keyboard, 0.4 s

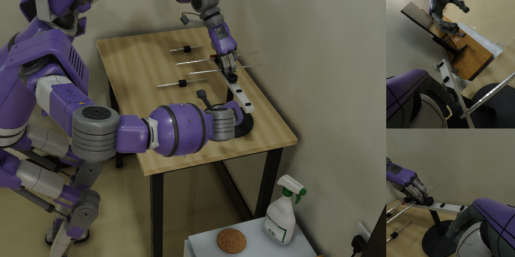R 96 804 1014, -41 67 62, 83 0 56, 39, tips 15 20 125, 21 74 126, 4 74 125, -12 75 122. L 147 812 1275, 28 95 11, -37 0 93, 32, tips 15 -23 124, 24 -70 126, 7 -69 125, -10 -40 61. Base. Camera 997, 3 65 76, 100 -5 0

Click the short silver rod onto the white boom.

L> r8 thumb 0 -1 0 index -1 1 0 middle -1 -2 0 ring 0 0 3
